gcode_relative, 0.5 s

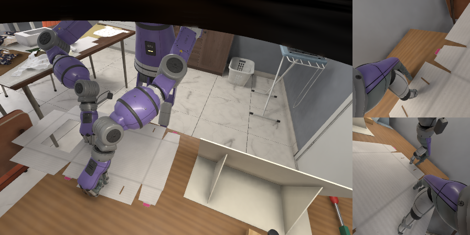R 451 -92 10, -2 7 -100, 95 32 0, 73, tips 16 -13 123, 15 107 123, 6 43 75, -10 40 66. L 634 23 19, -9 15 -99, -91 39 14, 17, tips 15 -27 124, 14 -73 126, 6 -44 74, -10 -40 66. Base. Camera 874 281 607, -75 -10 -66, -21 97 10

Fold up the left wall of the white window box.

T1 G91 G1 X0.0 Y0.0 Z0.0 A0.0 B0.0 C0.0 S58.7
T1 M100 (index) -0.1 -3.1 1.1
T2 G91 G1 X-0.9 Y0.2 Z4.7 A0.0 B0.0 C0.0 S14.0
T2 M100 (index) 1.1 5.6 -0.5
